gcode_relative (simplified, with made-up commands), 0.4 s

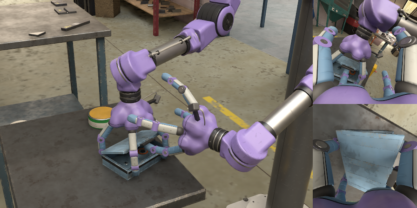R 670 -214 23, 1 7 -100, 67 74 5, 153, tips 0 -87 179, 88 6 178, 4 85 179, -84 -5 179. L 630 -154 164, 11 -99 2, -31 -2 95, 186, tips 0 110 179, 110 0 179, 3 -96 183, -110 0 179. Camera 1312 506 683, -64 -62 -45, -70 71 1

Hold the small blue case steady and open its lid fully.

T1 G91 G1 X-0.3 Y-0.1 Z12.5 A0.2 B0.0 C0.0 S182.2
T1 M100 (thumb) 0.0 -15.6 -0.5
T1 M100 (index) 14.2 -4.3 -0.3
T1 M100 (middle) -2.8 16.7 -0.7
T1 M100 (ring) -18.2 3.8 0.0
T2 G91 G1 X0.0 Y-0.2 Z0.0 A0.0 B0.0 C0.0 S195.4
T2 M100 (middle) -2.0 -9.5 -3.2
